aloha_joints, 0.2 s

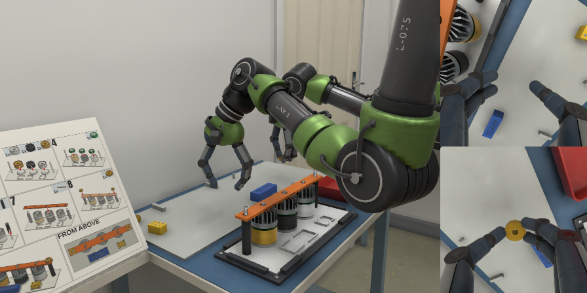R joints -10 4 109 -22 -78 -148, 546 -190 86, 1 0 -100, -91 41 -1, 21, tips 0 -19 145, 12 18 146, -12 19 146. L joints -21 3 113 -27 -87 -143, 507 116 101, -5 3 -100, 92 38 -4, 43, tips 0 31 146, 12 -30 146, -12 -30 147. Torso joints 650. Base. Camera 2 701 375, 64 -73 -24, -75 -66 -4
[-0.361, 0.058, 1.968, -0.467, -1.526, -2.504, 0.34, 0.000, 0.031, 0.146, 0.012, -0.030, 0.146, -0.012, -0.030, 0.147, -0.166, 0.065, 1.910, -0.385, -1.362, -2.588, 0.16, 0.000, -0.019, 0.145, 0.012, 0.018, 0.146, -0.012, 0.019, 0.146, 0.650, 0.000, 0.000, 0.000]

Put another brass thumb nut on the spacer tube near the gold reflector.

[-0.263, 0.148, 1.817, -0.509, -1.483, -2.416, 0.34, 0.000, 0.031, 0.146, 0.012, -0.029, 0.146, -0.012, -0.030, 0.147, -0.298, -0.025, 2.069, -0.448, -1.481, -2.508, 0.05, 0.000, -0.011, 0.142, 0.012, 0.013, 0.144, -0.012, 0.011, 0.143, 0.650, 0.000, 0.000, 0.000]
